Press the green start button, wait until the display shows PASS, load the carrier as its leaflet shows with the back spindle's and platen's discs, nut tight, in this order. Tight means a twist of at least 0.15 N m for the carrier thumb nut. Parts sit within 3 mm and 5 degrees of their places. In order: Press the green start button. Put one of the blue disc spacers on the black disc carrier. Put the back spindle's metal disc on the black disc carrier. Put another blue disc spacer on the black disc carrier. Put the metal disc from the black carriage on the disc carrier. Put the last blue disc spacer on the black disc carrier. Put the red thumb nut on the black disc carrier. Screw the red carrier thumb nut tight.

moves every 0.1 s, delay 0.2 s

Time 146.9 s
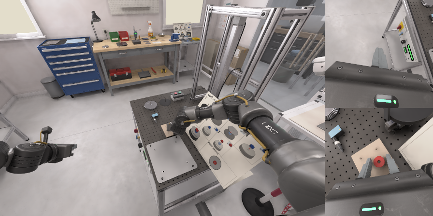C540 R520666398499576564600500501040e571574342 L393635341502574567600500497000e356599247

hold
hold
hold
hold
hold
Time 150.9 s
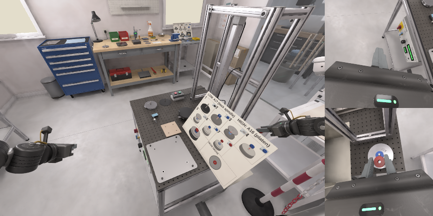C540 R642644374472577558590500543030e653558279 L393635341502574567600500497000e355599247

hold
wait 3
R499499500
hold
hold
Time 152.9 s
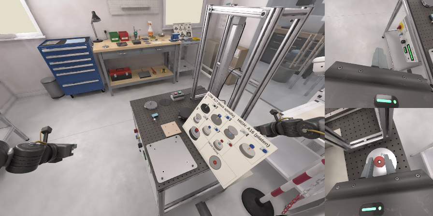C540 R639651382483576562597500526030e649560288 L393635341502574567600500497000e356599247

R501503500500521500500
R502502500500520499500
R502500499500513500500
hold
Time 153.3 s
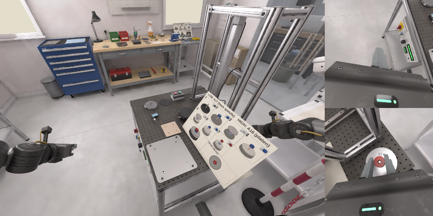C540 R639652382502576565600500496030e649560288 L393635341502574567600500497000e355599247

R501500500500501500500
hold
hold
R501500500500500500522
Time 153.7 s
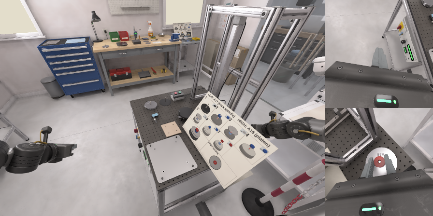C540 R639652382508576564599500488030e649560289 L393635341502574567600500497000e356599247

hold
hold
hold
hold
hold
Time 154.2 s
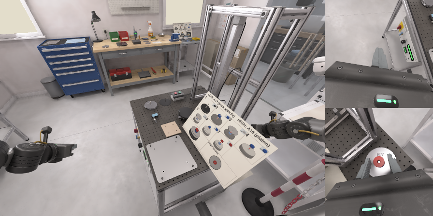C540 R639652382508576564599500488052e649560289 L393635341502574567600500497000e355599247

hold
R499500500
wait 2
R500500500498502500500
R500500500495505501500
R500500500491509502500e493494516
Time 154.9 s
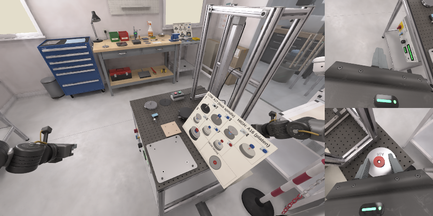C540 R639652382508576564599500488052e649560289 L393635341502574567600500497000e355599247

R500501500488512503500
R500501499484515504500
R500502498481516505500
R500501498480515506500
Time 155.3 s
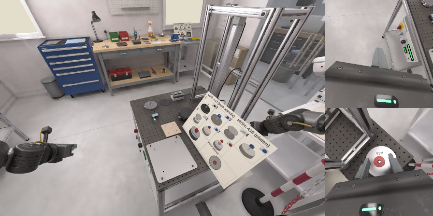C540 R639653382512584553597501475052e646559294 L393635341502574567600500497000e355599247

R501502497479514508500
R500502497479512509500
R499502497480509509500
R497501498483505508500
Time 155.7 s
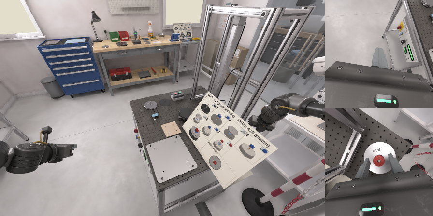C540 R640654381512596526590501457052e639557307 L393635341502574567600500497000e356599247

R498501498486503507500
R498500499490502505500
R499501499493501503460
R500500500497500502460
